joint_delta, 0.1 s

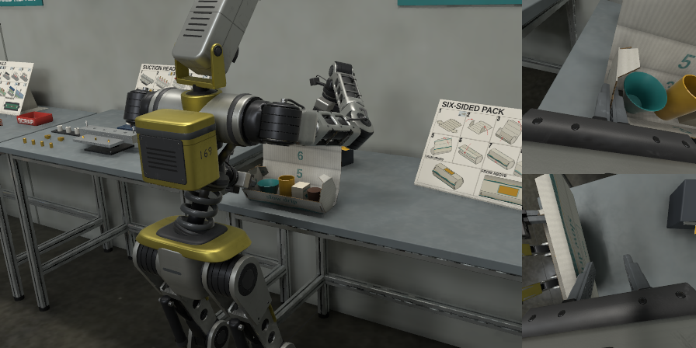R joints 71 12 -46 65 71 -98 -47, 561 -40 1016, 3 40 -91, 100 -2 2, 46. L joints 67 38 -123 126 -15 -91 116, 409 137 856, 88 1 -47, 1 -100 0, 1. Torso joints 429. Base. Camera -1103 -960 1545, 77 54 -33, 55 -83 -6

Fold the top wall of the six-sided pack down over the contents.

R499477506430537464479500 L500500499499501501500499 B500500500
